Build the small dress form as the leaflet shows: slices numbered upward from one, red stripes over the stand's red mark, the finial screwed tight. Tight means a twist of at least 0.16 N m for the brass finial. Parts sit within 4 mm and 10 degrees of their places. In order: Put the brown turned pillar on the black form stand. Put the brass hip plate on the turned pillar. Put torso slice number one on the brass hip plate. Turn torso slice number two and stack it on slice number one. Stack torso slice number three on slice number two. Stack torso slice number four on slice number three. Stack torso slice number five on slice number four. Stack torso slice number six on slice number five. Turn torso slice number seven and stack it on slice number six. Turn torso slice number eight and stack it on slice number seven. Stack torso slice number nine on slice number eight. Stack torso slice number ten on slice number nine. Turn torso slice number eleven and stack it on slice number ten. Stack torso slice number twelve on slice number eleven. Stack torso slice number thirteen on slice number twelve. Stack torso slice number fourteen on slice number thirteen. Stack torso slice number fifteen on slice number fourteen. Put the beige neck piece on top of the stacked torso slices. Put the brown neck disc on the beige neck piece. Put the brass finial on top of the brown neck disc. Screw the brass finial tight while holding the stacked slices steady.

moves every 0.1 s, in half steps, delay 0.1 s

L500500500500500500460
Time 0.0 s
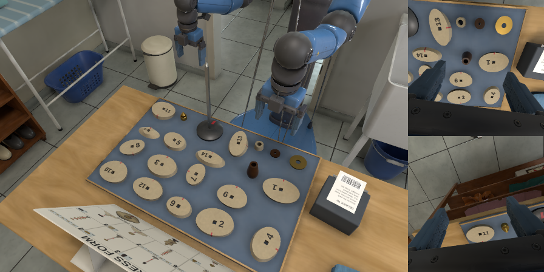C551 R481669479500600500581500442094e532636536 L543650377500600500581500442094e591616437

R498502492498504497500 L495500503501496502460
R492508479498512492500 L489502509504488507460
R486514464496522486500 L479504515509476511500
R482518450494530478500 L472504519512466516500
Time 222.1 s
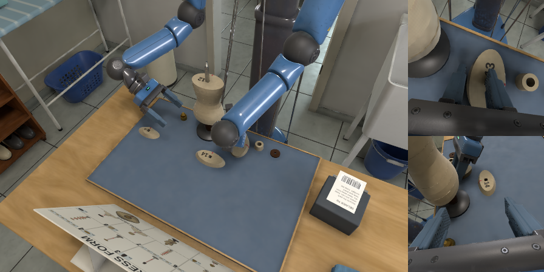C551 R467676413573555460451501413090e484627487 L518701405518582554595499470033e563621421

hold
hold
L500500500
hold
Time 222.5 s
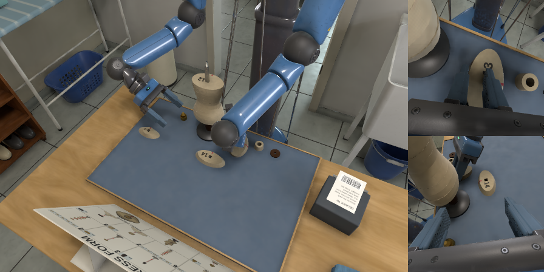C551 R467676413573555460451501413090e484627487 L518701405518582554595499470025e563621421

L500500500501500502496
hold
hold
L500484500
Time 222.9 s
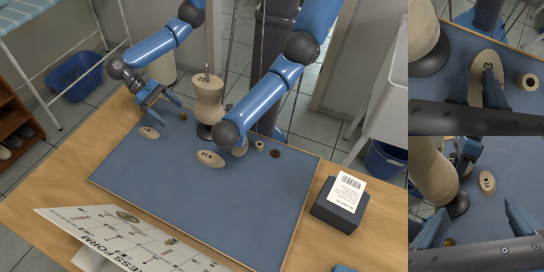C551 R467676413573555460451501413090e484627487 L518701405518582555595500470025e563621421

L497468499498498501500
L490466491495492504500
L480470485494484507500
L473478479492476508500
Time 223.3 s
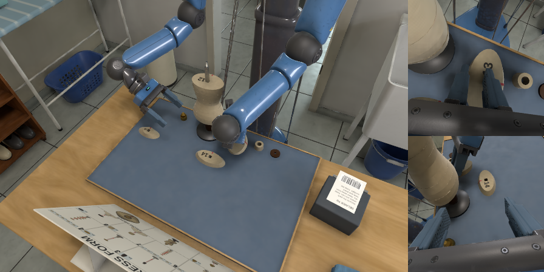C551 R467676413573555460451501413090e484627487 L516695403513584553597501474025e565623423

L468486472491470508500
L469490470491466510500
L471492469492462508500
L472496471493456505500
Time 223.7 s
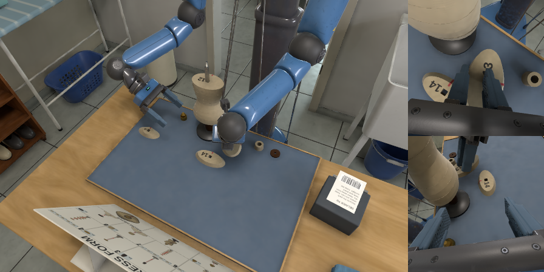C551 R467676413573555460451501413090e484627487 L510692397496587549600507497025e568623423

L475498472497452503500
L475500474501448502500
L475500474503442501500
L474502476506438499500
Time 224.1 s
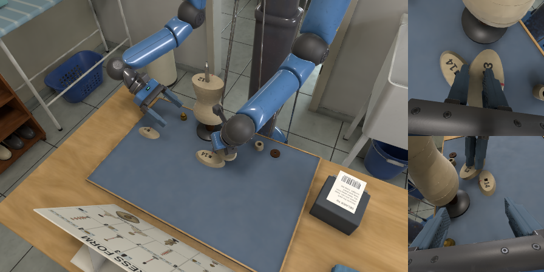C551 R467676413573555460451501413090e484627487 L504692391477587542593508535025e570624423

L473506479511434500500
L468508481513434501500
L462508484513438501500
L464510487512452502500
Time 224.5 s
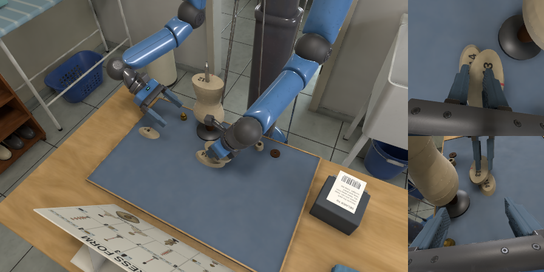C551 R467676413573555460451501413090e484627487 L497693386458584534566503575024e573625425

L473514492508468503500
L484518494503482503500
L495520498500494500510
L500514500498500501504
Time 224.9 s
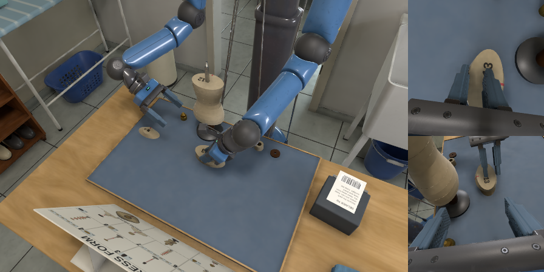C551 R467676413573555460451501413090e484627487 L492697384450582528548499588024e573625425

hold
hold
hold
hold
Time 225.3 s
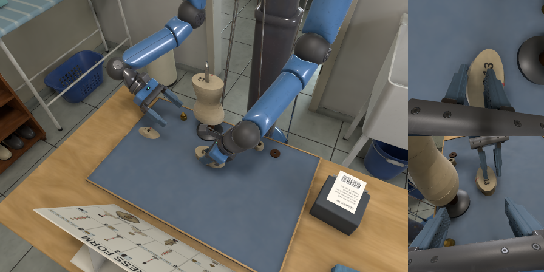C551 R467676413573555460451500413090e484627487 L492698384450582528548500587028e572625425

hold
hold
L500480500499500498540
L500460500500500500540
L502448504502500504540
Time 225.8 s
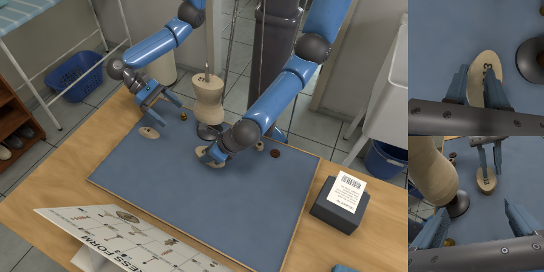C551 R467676413573555460451501413090e484627487 L492695384450582527548500588028e573625425

L505450511506502508540
L507466517512502517536
L507484517515502524500
L508500514516500526500
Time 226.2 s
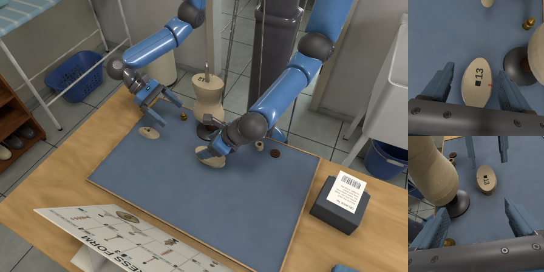C551 R467676413573555460451501413090e484627487 L493686387443576533549499587068e576626428

L507510510513498525500
L505520507510498518500
L502526504505498511500
L500516500
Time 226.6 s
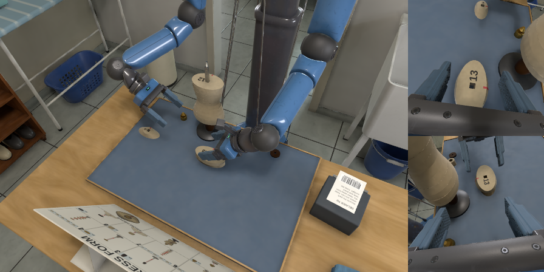C551 R467676413573555460451501413090e484627487 L495689389432563538548499588078e578626428

L500506500
L500500500
hold
L500502500
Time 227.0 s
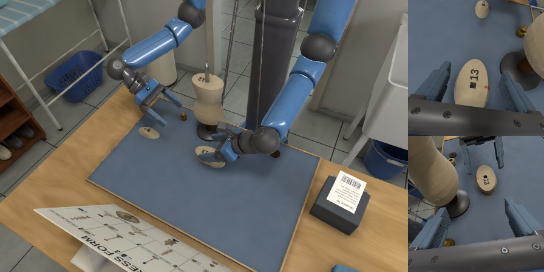C551 R467676413573555460451501413090e484627487 L494691389431562538548500588078e578626428

L501520502
L501536502
L500540500
L502534499
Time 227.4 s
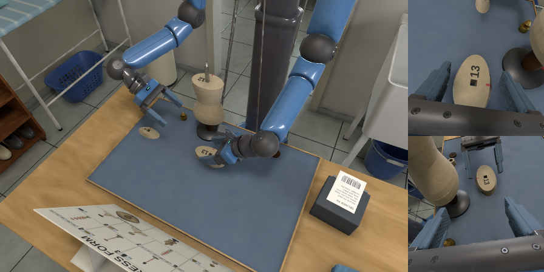C551 R467676413573555460451501413090e484627487 L494696389431562538548500588078e577626426

L502520499
hold
hold
L501500502500500500483
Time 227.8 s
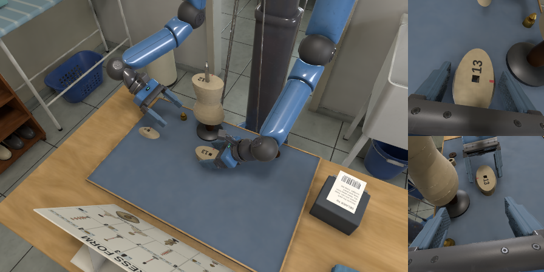C551 R467676413573555460451501413090e484627487 L495700389431562538548500588078e576625424

hold
hold
hold
hold
